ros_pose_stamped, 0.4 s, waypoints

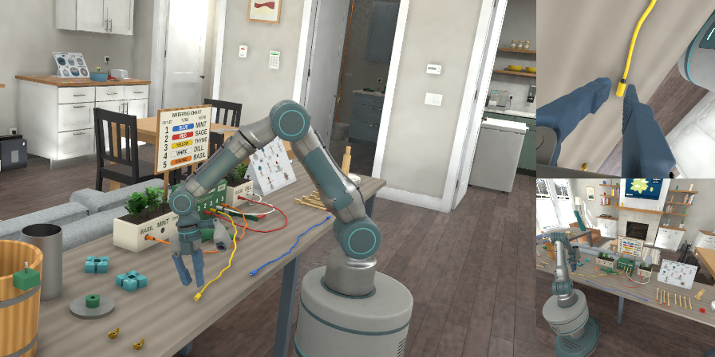R 404 279 51, -25 -5 -97, -94 -23 26, 24. Base. Camera -338 1434 743, 42 -87 -25, -88 -45 11
pose: {position: {x: 0.4044, y: 0.2794, z: 0.0509}, orientation: {x: 0.779, y: -0.614, z: -0.085, w: 0.098}}
gripper: {position: 0.0237}
base: {forward: 0.0000, left: 0.0000, turn_left: 0.000}

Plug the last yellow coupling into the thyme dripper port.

pose: {position: {x: 0.4013, y: 0.2819, z: 0.0442}, orientation: {x: 0.782, y: -0.608, z: -0.093, w: 0.100}}
base: {forward: 0.0001, left: 0.0000, turn_left: 0.000}
